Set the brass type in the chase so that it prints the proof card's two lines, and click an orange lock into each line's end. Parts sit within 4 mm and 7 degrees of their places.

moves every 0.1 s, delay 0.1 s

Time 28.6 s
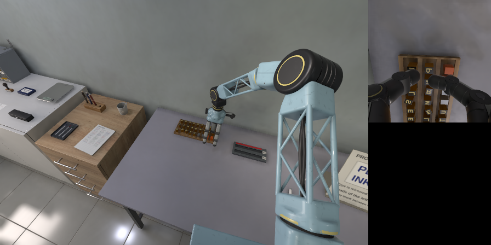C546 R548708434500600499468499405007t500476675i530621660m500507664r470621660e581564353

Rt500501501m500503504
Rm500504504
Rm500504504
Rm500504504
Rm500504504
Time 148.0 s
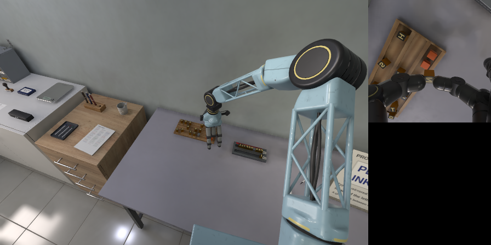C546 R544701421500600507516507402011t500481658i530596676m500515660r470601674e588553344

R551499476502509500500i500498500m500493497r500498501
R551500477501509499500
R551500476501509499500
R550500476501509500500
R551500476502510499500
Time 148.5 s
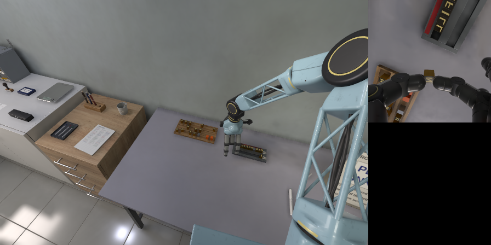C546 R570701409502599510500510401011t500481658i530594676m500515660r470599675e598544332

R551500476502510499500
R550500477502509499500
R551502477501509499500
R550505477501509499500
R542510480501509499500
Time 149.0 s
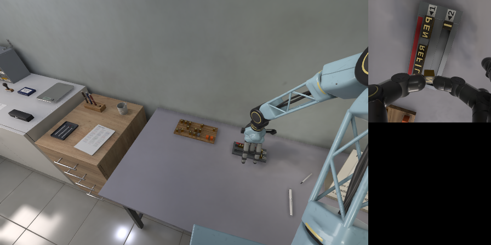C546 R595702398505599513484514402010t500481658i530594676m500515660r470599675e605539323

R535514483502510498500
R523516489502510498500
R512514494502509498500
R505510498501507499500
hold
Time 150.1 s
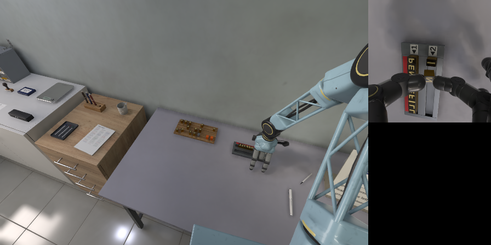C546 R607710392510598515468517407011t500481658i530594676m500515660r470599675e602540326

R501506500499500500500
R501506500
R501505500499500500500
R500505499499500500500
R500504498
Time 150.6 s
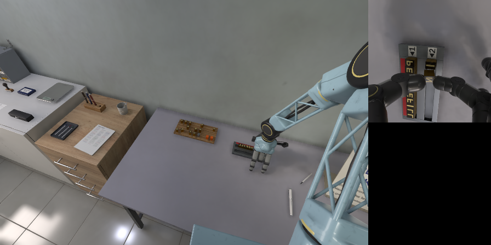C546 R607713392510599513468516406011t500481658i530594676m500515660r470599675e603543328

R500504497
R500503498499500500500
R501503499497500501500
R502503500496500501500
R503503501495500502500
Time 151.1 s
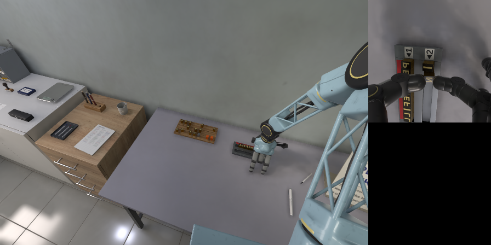C546 R607714392509599510468513406011t500481658i530594676m500515660r470599675e606545328

R503504502493500502500
R503503502493500503500
R502502501496500504500
hold
R501501500501500502500t500506497m500493497r500499500
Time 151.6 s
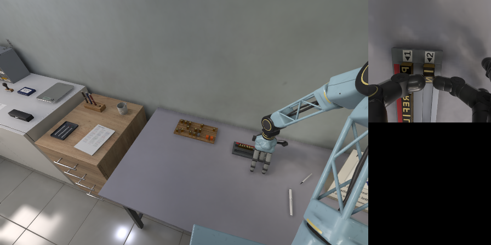C546 R608716392504600502468503405011t500481658i530594676m500515660r470599675e615550328

R500501500
Rr500498500
Rr500497501
Rt500504498m500494497
Rt500501499m500497499r500501500
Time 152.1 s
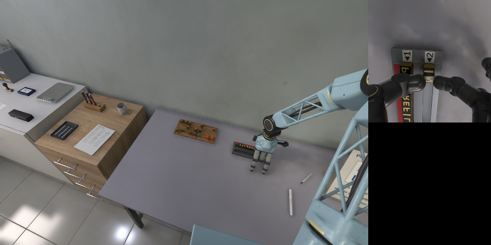C546 R608716392503600502468503405011t500482657i530594676m500516661r470596676e616550327

Rt500499500m500501500
hold
Rt500499500
Rt500498500m500502500
Rt500497500i500502499m500503500r500502499
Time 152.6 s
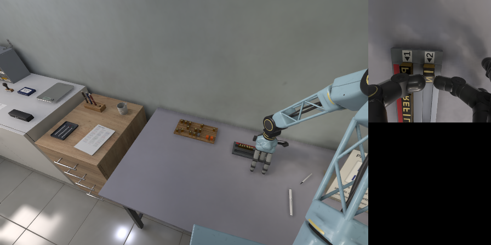C546 R608716392503600502468503405012t500481657i530594676m500517661r470598675e616550327

Rm500502500
R500499500t500497501
R499492500
R497484502t500499501i500504498r500504498
R486477508t500501500i500514493r500514491
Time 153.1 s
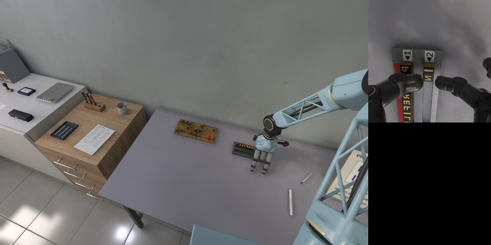C546 R608713392504600502468503405017t500478658i530597675m500519661r470600674e615548325

R473476515i500516491r500516490
R460481522i500519488r500516489
R452488527i500516489r500512491
R448495529i500510492r500509493
R448498530500500501500i500506495r500506495
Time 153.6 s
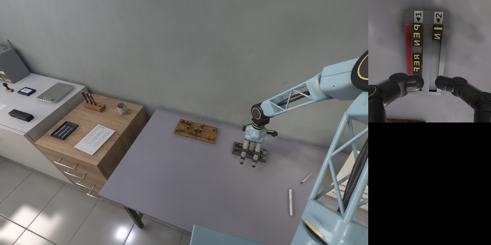C546 R588705403503600502468503405016t500479658i530623659m500519661r470621660e605546330

R448499529e471509523
R448499529e470510523
R446500529i500504496
R448500529
R448500529m500500499
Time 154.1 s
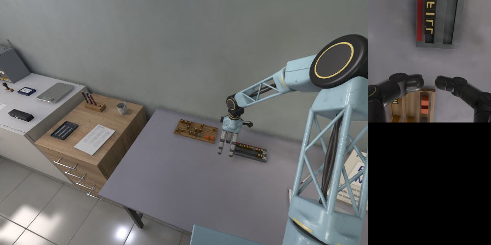C546 R562705418503600502468503405016t500479658i530622660m500519661r470624657e590552342

R448500529501500501500i500505496
R447500529
R448500529i500503497
R447500529
R448500529
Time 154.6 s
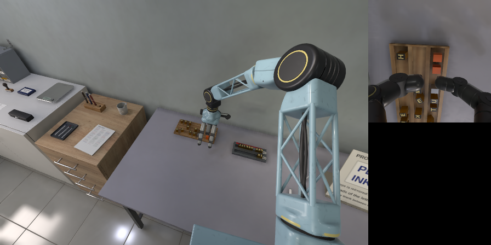C546 R535705433502600502468503405016t500479658i530625656m500518660r470624657e576562352

R449502528
R450504528
R456507524501500501500
R464510520
R477511513
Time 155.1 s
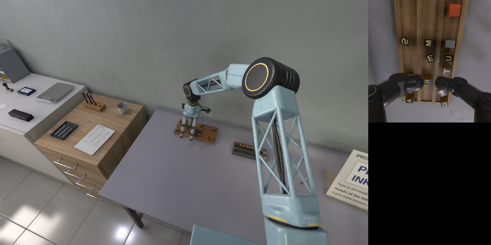C546 R512707446501600502468502405016t500479658i530625656m500518660r470624657e561575361

R487512507
R496508503
hold
hold
hold
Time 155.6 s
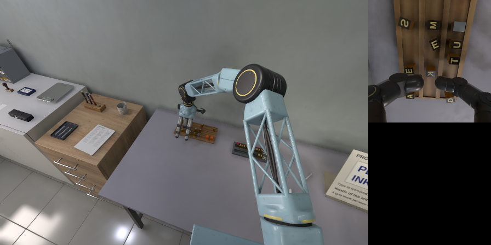C546 R508711448501600503468503405016t500479658i530625656m500518660r470624657e558579363

hold
R500506500
R499512500
R499513500
R500509500
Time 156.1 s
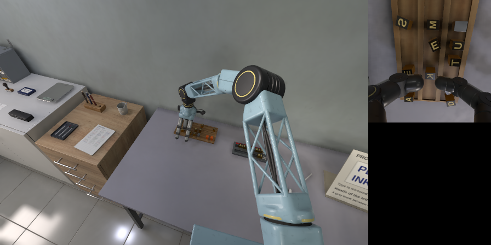C546 R508714448501600503468503405016t500479658i530625656m500518660r470624657e557581363

R501505499
R500504499
R500502500
hold
hold
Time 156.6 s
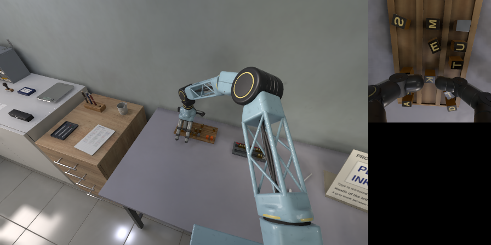C546 R508716448501600503468503405016t500479658i530625656m500518660r470624657e557582364

hold
Rt500502500m500499500
Rt500505500m500495500
R500500500
Rt500504500m500495500
Rt500500499i500499501m500499499
Rt500501498i500496503m500496497r500497503
Rt500503497i500493506m500493496r500493506
Rt500504498i500493506r500493506
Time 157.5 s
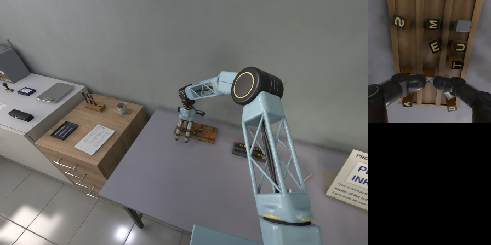C546 R508716448501600503468503405011t500481658i530622659m500515660r470623658e557582364

Ri500492506m500493497r500492506
Rt500505498i500492506r500492506
R500499500i500492506r500492506
R500493500i500492505r500492505
R501484499i500492505r500492505
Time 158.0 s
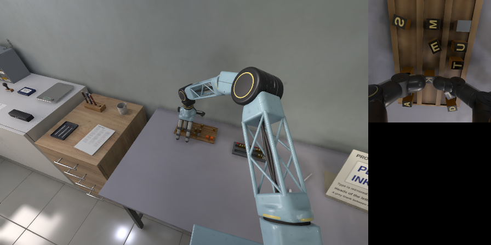C546 R508716448501600503468503405010t500482658i530611668m500515660r470611668e557581364

R508473495501500500500i500492505r500493504
R518468489i500492505m500492496r500492504
R533471481502500499500
R545480475i500496502r500494503
R551489471501500498500r500494502
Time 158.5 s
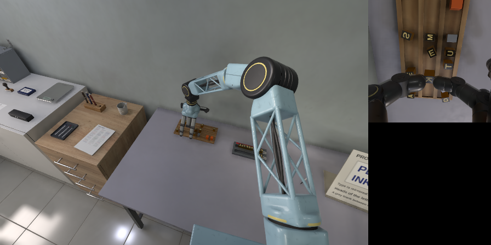C546 R517703442502600506468506406010t500482658i530600675m500515660r470600674e566566356

R552494471501500498500
R551498470501500498500i500498500
R552499470501501499500
R553500470501501499500i500497501
R553499470501500499500
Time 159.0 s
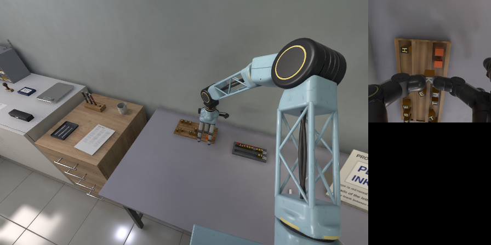C546 R543701428504600509467510406010t500482658i530596675m500515660r470594676e579552345

R552500470501500498500
R552500470502500498500
R552500470
R552499470501500499500
R553500470501500498500
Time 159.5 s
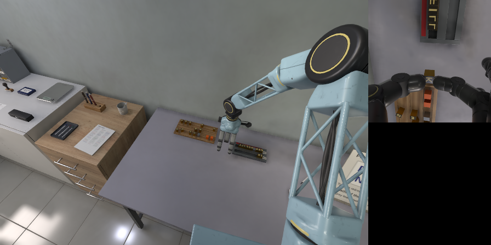C546 R570701413507599512468513406010t500482658i530595676m500515660r470594676e590542333

R551501470501500498500
R550503470501500498500
R549507471501500498500
R542512476502501499500
R533514481502501499500
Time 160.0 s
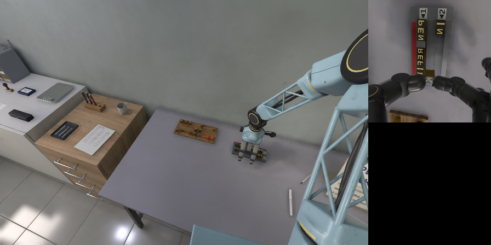C546 R595703398510598515469517407010t500482658i530595676m500515660r470594676e598538325

R520515488502500498500
R510514494
R502509498
hold
hold
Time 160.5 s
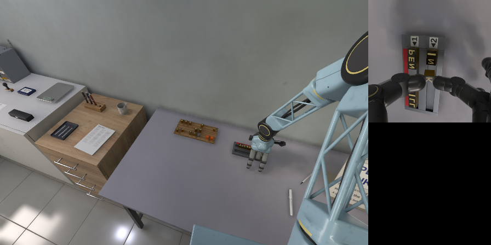C546 R603710393511598517468520407010t500482658i530595676m500515660r470594676e597539327

hold
hold
R500501500
R500503500501500499500
R501505500
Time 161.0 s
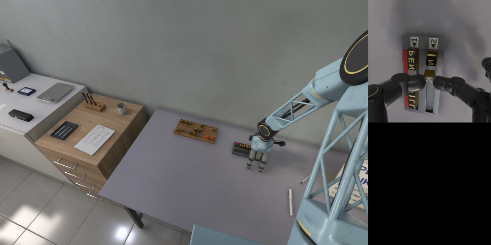C546 R603710393511598517469520407010t500482658i530595676m500515660r470594676e596540328

R501506500
R502506500
R501506500
R500505500499499500500
R501503499497500501500
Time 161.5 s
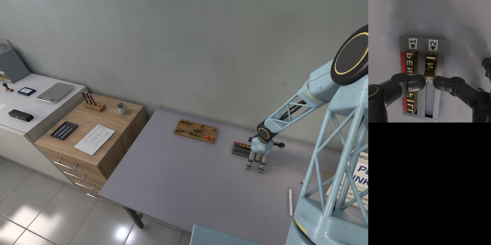C546 R604713393512598518469521407010t500482658i530595676m500515660r470594676e595541330

R502503499495500501500
R501503499495500502500
R500503500496500502500
R501502500497500501500t500505497m500493497
R502503500498500501500
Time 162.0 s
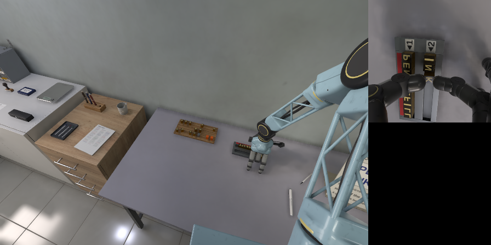C546 R604715393510599511468513406010t500482658i530595676m500515660r470594676e604545330

R502503501498500501500
R503503501497500502500
R502502501497500504500
hold
R501500500499500502500
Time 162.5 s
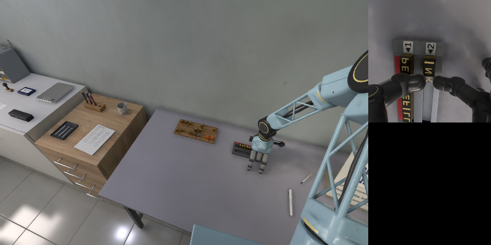C546 R605716393506600506468508406010t500482658i530595676m500515660r470594676e611548329

hold
hold
hold
Rt500504497m500494497
Rt500501499m500498499
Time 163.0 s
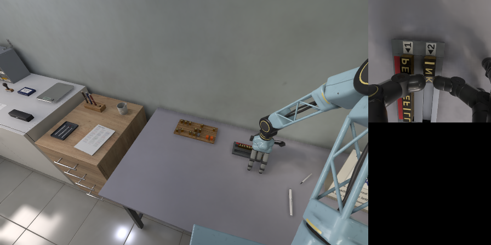C546 R605716393505600505468507405010t500482658i530595676m500515660r470594676e612549328

Rt500499500m500501500
hold
Rt500499500
Rt500498500m500502500
Rt500497500i500504498m500503500r500504498
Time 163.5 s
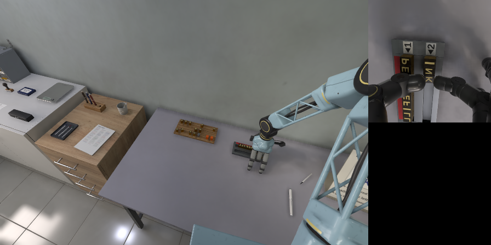C546 R605716393505600505468507405012t500481658i530595676m500516660r470594676e612549328

hold
Ri500509495m500501500r500509496
R499493500500501500500t500500501i500517490r500514493
R497484501500504500500t500501500i500520488r500519488
R490478505499515500500i500517489r500518488
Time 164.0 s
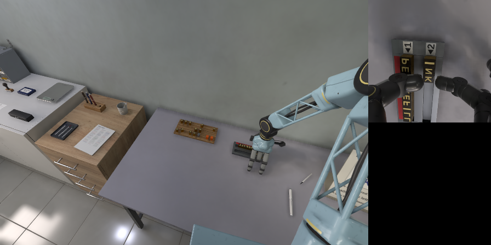C546 R605714393505600505467507406017t500478658i530608669m500519660r470607670e611547327

R482479509499527501500i500511492r500514490
R472483515499535501500i500506495
R466487517498537502500i500503497r500503497
R462491519498537502500i500502498r500501499
R461495519499536502500i500502498
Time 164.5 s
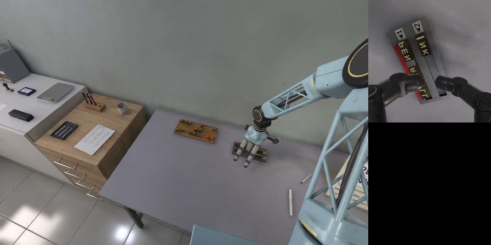C546 R593705399505600501425504434016t500479658i530623659m500519660r470623658e598543331

R460498519500536502500r500501499e464502517
R459499520500536502500i500504496
R460500519500536502500
R461499519500536502500
R461499519501536503500
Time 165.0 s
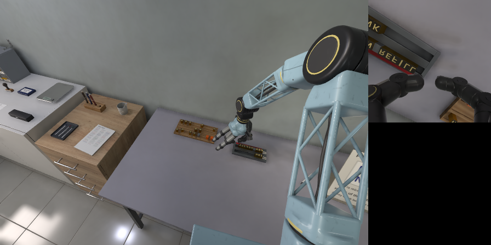C546 R572705409501600498400501493016t500479658i530622659m500519660r470624657e580545339

R460500519501536503500
R460501519501536502500
R460500519501536502500
R460499519502536502500
R461499518502536502500
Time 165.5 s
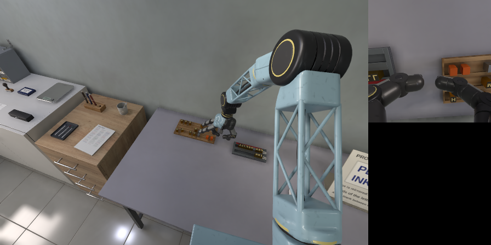C546 R552705419496600500417497555016t500479658i530622659m500519660r470624657e563548344

R460501518502536501500
R460503518503536501500
R462504517503536501500
R467505515503536500500
R473507512502536500500
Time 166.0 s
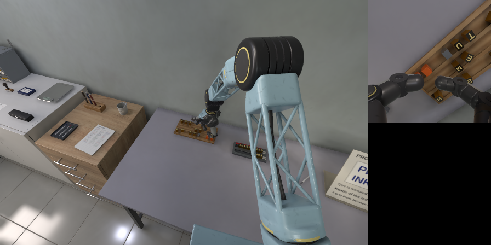C546 R532706428497600506467493594016t500479658i530622659m500519660r470624657e541552346

R479510509503536500500
R487510506503537500500
R493508503503535499500
R497505501502523499500e473507496
Re487503497
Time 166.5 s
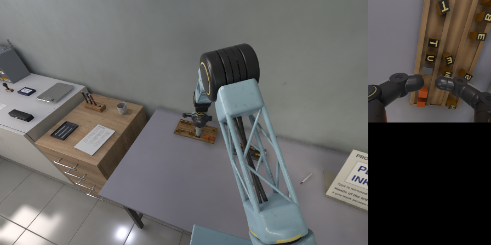C546 R524710432503599510529490595016t500479658i530622659m500519660r470624657e523558345

R501500499500501500500
hold
hold
R500509499500499500500
R501517499500498500500
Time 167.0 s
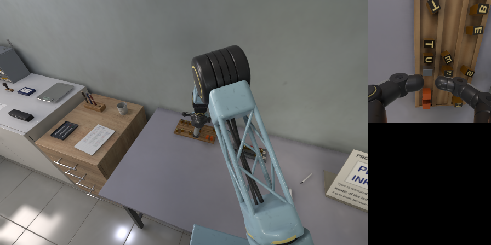C546 R524710432503599510532490594016t500479658i530622659m500519660r470624657e523558345

R501518499
R500511500
R499505499
R500504499
hold
